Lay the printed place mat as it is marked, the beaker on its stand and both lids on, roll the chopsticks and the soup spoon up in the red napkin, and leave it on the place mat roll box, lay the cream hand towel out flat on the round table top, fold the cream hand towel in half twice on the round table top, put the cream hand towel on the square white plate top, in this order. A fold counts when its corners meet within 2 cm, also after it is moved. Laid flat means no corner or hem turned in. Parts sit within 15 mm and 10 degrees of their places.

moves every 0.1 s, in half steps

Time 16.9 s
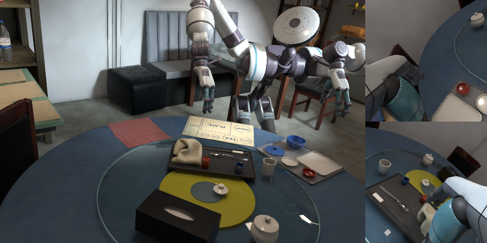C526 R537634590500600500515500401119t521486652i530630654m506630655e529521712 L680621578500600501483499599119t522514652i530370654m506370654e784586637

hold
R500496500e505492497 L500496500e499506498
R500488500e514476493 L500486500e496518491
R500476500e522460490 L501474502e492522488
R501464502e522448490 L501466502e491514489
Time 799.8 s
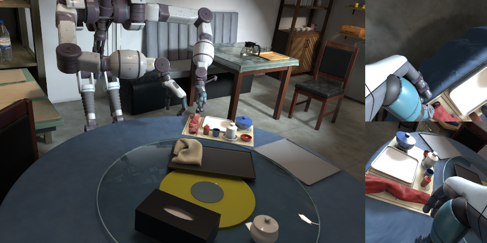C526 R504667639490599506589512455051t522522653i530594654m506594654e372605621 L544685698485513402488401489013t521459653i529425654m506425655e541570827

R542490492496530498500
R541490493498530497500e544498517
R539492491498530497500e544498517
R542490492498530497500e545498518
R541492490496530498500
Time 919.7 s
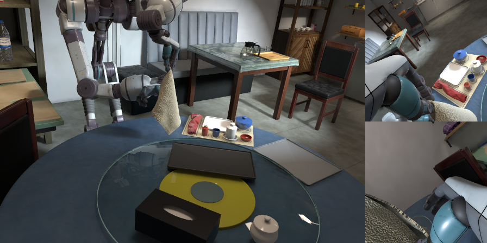C526 R477648611526525407405489470068t521514653i530602655m505602654e380663677 L494601611503600504438505421000t521453654i532437655m506440654e498521692

R496500505t500504500i500499500m500499500e497508509
R494500506t500508500i500497500m500499500e497510517
R493500504t500502500i500497500m500497500e495510515
R496498505t500502500m500498500
R496502505t500508499i500493499m500495499
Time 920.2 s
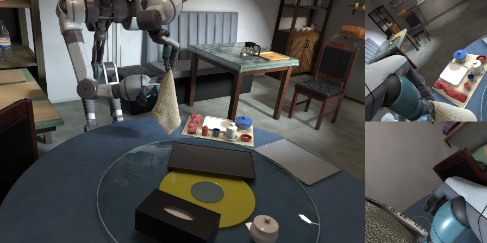C526 R475648612526525407405489470059t521519653i530599655m505600655e379665679 L494601611503600504438505421000t521453654i532437655m506440654e498521692

R496500505t500502500i500497500m500498500
R496500505t500499500i500500501
R496500505t500502500i500498500m500498500
R495502503t500500501i500498500m500499500
R495502503t500503500i500495500m500496500
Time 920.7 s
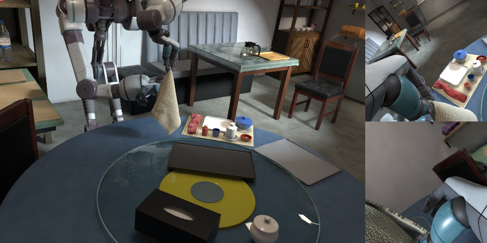C526 R474648613526525407405489470051t521523653i530594655m506596654e378666680 L494601611503600504438505421000t521453654i532437655m506440654e498521692

R496500505t500502500i500496500m500495500
R496500505t500504500i500495500e497508517
R498500504m500495500e498508518
Rt500503500i500497500m500499500e499504510
R501500502t500501500e500498493
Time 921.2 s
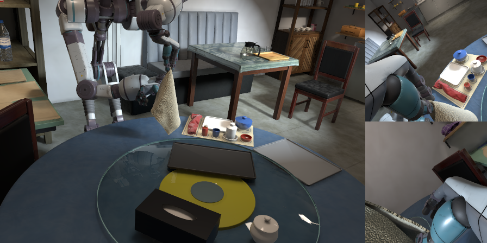C526 R474648614526525407405489470041t522527653i530588655m506590654e378667682 L494601611503600504438505421000t521453654i532437655m506440654e498521692

R504500502t500503500i500497500m500497500e500494486
Rt500503500m500495500e501494487
R506500501t500505500i500496500
Rt500501500i500499500m500499500
R504500502t500506499i500496499m500499500
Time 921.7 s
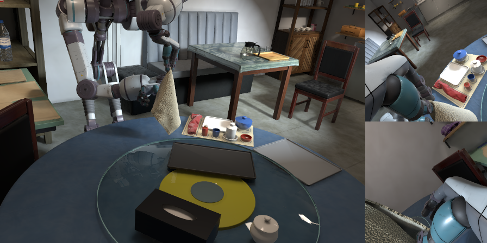C526 R475648614526525407405489470033t522531653i530584655m506586654e378666680 L494601611503600504438505421000t521453654i532437655m506440654e498521692

R503500501t500501500i500499500
Rt500502500i500499500
Rt500506499i500496500m500498500
Rt499500500i500501500m500501500
Ri500501500m500498500
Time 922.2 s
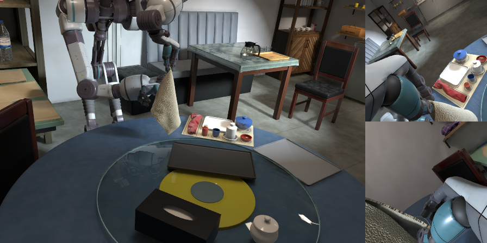C526 R475648614526525407405489470025t522536653i530581654m506585654e379666680 L494601611503600504438505421000t521453654i532437655m506440654e498521692

Rm500499500
Rt500498500
hold
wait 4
R501500502
R502500506t501504500i500498500m500499500
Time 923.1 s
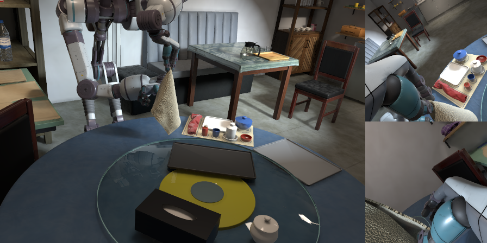C526 R475648615526525407405489470030t521533653i530583654m506584654e379666680 L494601611503600504438505421000t521453654i532437655m506440654e498521692

R503500508t500501500i500499500
R503500508t500504500i500496500m500496500
R502500506t500503500i500496500m500496500e500496493
R502502506t500504500i500496500m500495500e500492486
R503500505t500501500i500499500m500499500e500494488
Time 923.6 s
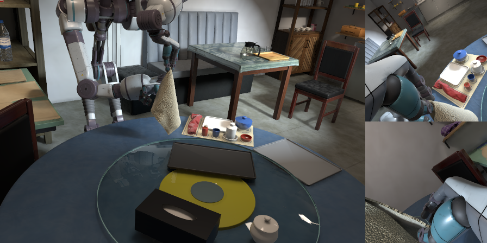C526 R476648617526525407405489470019t522538653i530578654m506578654e379665680 L494601611503600504438505421000t521453654i532437655m506440654e498521692

R503502505t500504499i500497499m500499500
R503502505t499500500i500499500m500499500
R502500503t500503500i500496500m500495500
R504500502e503496493
R504500502t500503500i500496500m500495500e501492487
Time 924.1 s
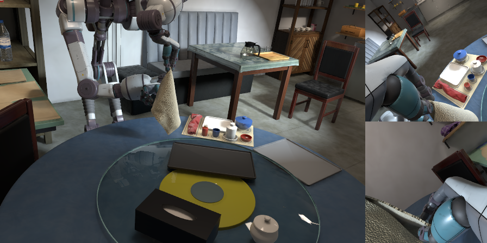C526 R476649618526525407405489470012t522541653i530574654m506574654e380665679 L494601611503600504438505421000t521453654i532437655m506440654e498521692

R506500501t500503500i500496500m500496500
R506500501t500503500i500496500m500495500
Rt500503500i500496500m500495500
R504500502t500503500i500496500m500495500
Rt500503500i500496500m500495500
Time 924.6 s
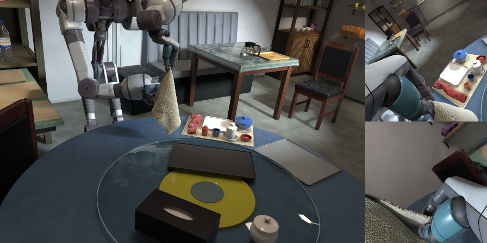C526 R477649618526525407405489470002t522545653i530568655m506567654e380664678 L494601611503600504438505421000t521453654i532437655m506440654e498521692

Rt500504500i500495500m500495500
Ri500495500m500495500
Rt500505500i500494499m500496500
Rt500503499i500495499m500499499
Rt501513496i500491497m500496498
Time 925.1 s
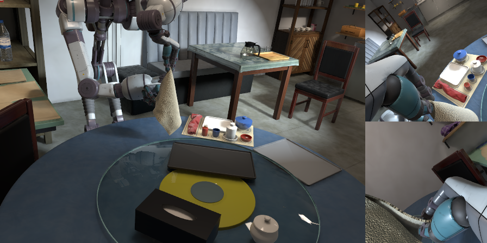C526 R478649618526525407405489470000t522545654i530565656m506562654e381664678 L494601611503600504438505421000t521453654i532437655m506440654e498521692

Rt501521493i499485494m501493497
Rt502526491i499483493m501492497
Rt502525491m501494497
hold
hold
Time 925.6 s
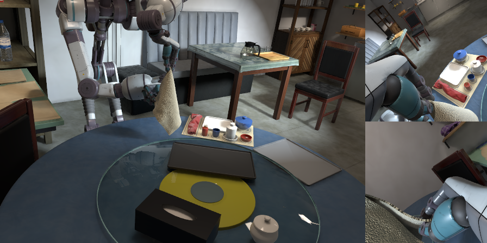C526 R478649618526525407405489470000t522547654i532565656m506556652e381664678 L494601611503600504438505421000t521453654i532437655m506440654e498521692

hold
hold
hold
hold
hold
R499498498498498501500 L500500500500502500500
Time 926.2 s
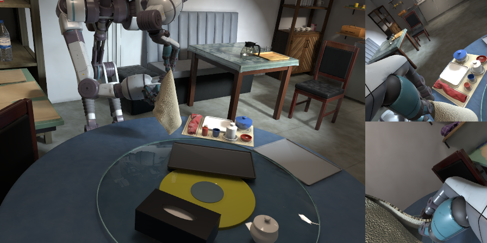C526 R478649618526525407405489470000t522547654i532565656m506556652e381664678 L494601611503600504438505421000t521453654i532437655m506440654e498521692

L500500500500504500500
R495496496499496503500 L498500501501508497500
R492496495499494506500e484510505 L498500501499512496500
R488494493498492508500e477514508 L499502503499518496500
R488494493499490510500e474514508 L501500504501522494500
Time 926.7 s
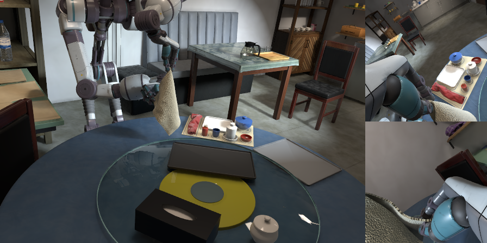C526 R476648617529525408407485466000t522547654i532565656m506556652e377665679 L494601611505600504432506427000t521453654i532437655m506440654e498520693

R487490492498490508500e471512502 L501500504501524494500
R486492490498490508500e469512504 L499502503501526494500
R488492489497488509500e469512504 L499504503501526494500
R488490489498488511500e468510502 L499502503501526494500
R486490490498488511500 L499502503501526494500
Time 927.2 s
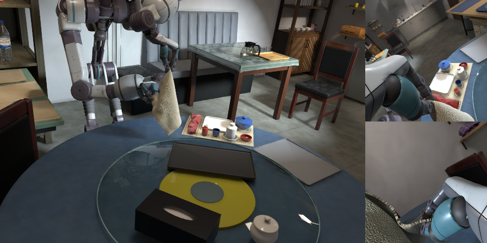C526 R474646614536527411412477458000t522547654i532565656m506556652e370668679 L494602612511599503418511444000t521453654i532437655m506440654e499516695

R486490490497490509500 L499502503501526494500
R486492490497490509500 L499502503501526494500e505482516
R489490490498488508500 L499502503500526493500
R488490489499488510500 L499500503498524494500
R487492492499488510500 L501502504499524496500
